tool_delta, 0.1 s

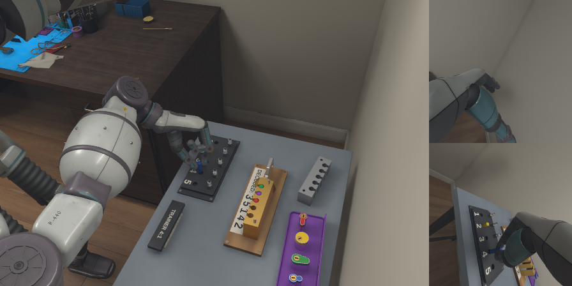R -84 745 680, 23 90 -36, 93 -10 36, 0, tips 21 44 153, 25 71 155, 9 54 86. L 46 346 1106, 67 57 -48, -49 -14 -86, 119, tips 21 13 152, 30 -130 154, 6 -130 154. Camera 1642, -4 71 71, 100 6 0

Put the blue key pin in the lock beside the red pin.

R476507474t501509498i501491497m500500496 L500500500500500500500
